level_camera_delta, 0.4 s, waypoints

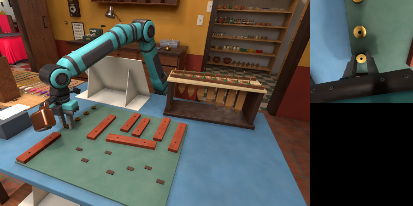R -361 447 605, 0 100 0, 99 0 -15, 24. Base. Camera 1248, 2 47 88, 100 -4 0

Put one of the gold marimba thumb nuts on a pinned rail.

R507473503499500501494 B501499500
